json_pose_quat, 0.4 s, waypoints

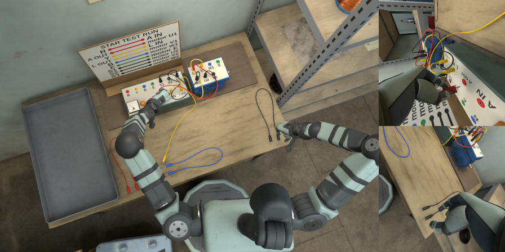R 382 -256 971, -29 -17 -94, 80 49 -34, 17, tips 12 19 104, 13 60 105, 6 36 62, -8 34 55. L 624 279 966, 65 26 -71, -37 93 0, 2, tips 13 -28 105, 13 -48 106, 5 -38 52, -8 -36 47. Base. Camera 142 170 2268, 24 -1 -97, -6 -100 0
{"right": {"position": [0.382, -0.256, 0.971], "rotation": [0.088, -0.482, -0.860, 0.145], "gripper": 0.017, "thumb": [0.012, 0.019, 0.104], "index": [0.013, 0.060, 0.105], "middle": [0.006, 0.036, 0.062], "ring": [-0.008, 0.034, 0.055]}, "left": {"position": [0.624, 0.279, 0.966], "rotation": [0.372, -0.175, 0.909, 0.071], "gripper": 0.002, "thumb": [0.013, -0.028, 0.105], "index": [0.013, -0.048, 0.106], "middle": [0.005, -0.038, 0.052], "ring": [-0.008, -0.036, 0.047]}, "base": [0.000, 0.000, 0.000]}

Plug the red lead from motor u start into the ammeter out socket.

{"right": {"gripper": 0.016}, "left": {"position": [0.625, 0.276, 0.962], "gripper": 0.000, "thumb": [0.013, -0.038, 0.102], "index": [0.015, -0.037, 0.102], "ring": [-0.008, -0.035, 0.047]}}
